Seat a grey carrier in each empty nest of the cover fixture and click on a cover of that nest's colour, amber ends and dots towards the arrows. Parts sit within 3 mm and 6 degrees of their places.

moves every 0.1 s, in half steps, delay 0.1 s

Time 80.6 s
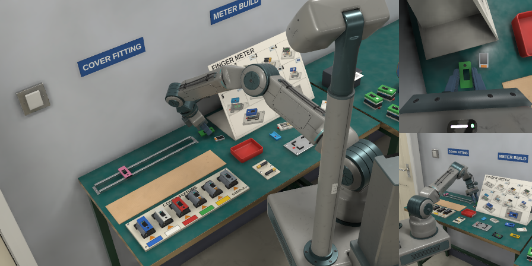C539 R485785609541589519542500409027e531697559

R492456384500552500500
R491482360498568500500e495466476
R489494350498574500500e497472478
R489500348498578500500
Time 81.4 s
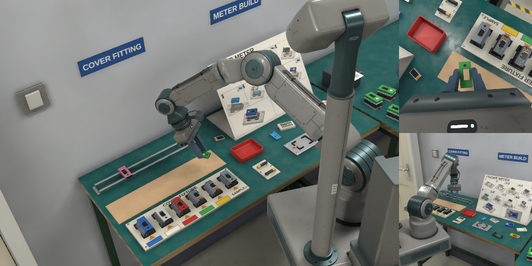C539 R481775560542589483461501408027e531680549

R481502351498574500500
R484508371498556502500
R489516396498536502500
R493522434
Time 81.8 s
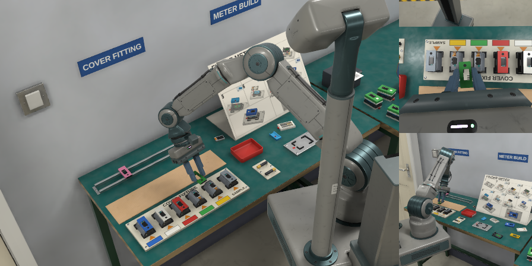C539 R478776531529589466423501436027e532671542

R494524466498506500500
R498516490
R500506498
hold
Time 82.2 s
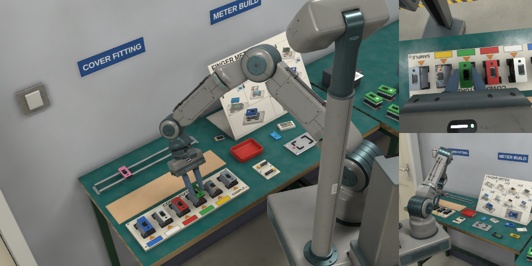C539 R477780522526589463419500442027e530672540

hold
R500508500
R500516500
R500522500
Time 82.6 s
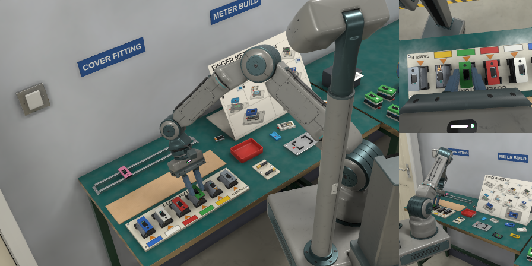C539 R477781522526589463419500442027e530672540

R498522500e494516510
R500522500
R500522500
R500524500
